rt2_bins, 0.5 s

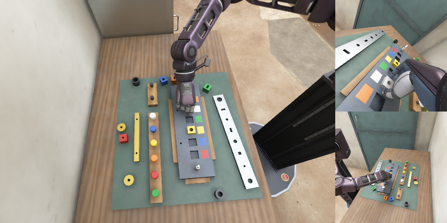R 453 -236 44, 0 1 -100, 34 94 0, 17, tips 13 19 105, 13 60 105, 6 36 61, -8 34 53, -18 33 49. Base. Camera 630 17 599, -16 -43 -89, -91 41 -3

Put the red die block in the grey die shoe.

0 140 128 146 128 128 110 197 128 128 128 128 128 128 128 128 129 128 127 129 128 128 129 128 128 128
